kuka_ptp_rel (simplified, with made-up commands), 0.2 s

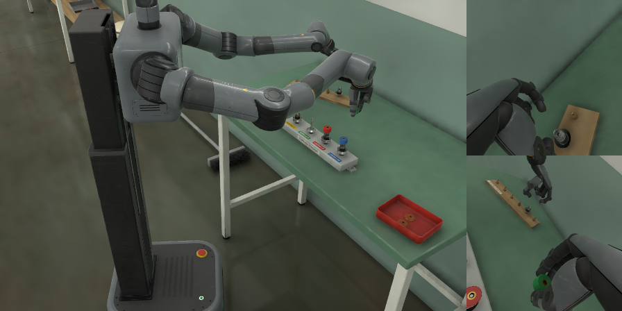R joints 73 30 -61 70 84 -57 -13, 690 26 158, 0 0 -100, 48 88 0, 19, tips 17 26 123, 25 62 125, 6 62 124, -14 43 56. L joints 39 42 -21 68 38 -61 28, 734 385 89, 3 -9 -100, -98 -21 -1, 25, tips 17 -18 108, 26 -75 109, 6 -44 75, -13 -40 66. Torso joints 696. Base. Camera 234 -1314 946, 3 81 -58, 100 -5 -1

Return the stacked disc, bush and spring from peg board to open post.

R: PTP_REL {A1 -0.02, A2 0.06, A3 0.01, A4 0.10, A5 -0.01, A6 0.00, A7 0.04}
R: GRIP(4.7)
L: PTP_REL {A1 -0.37, A2 -0.60, A3 -0.29, A4 -1.07, A5 -0.36, A6 1.33, A7 -0.22}
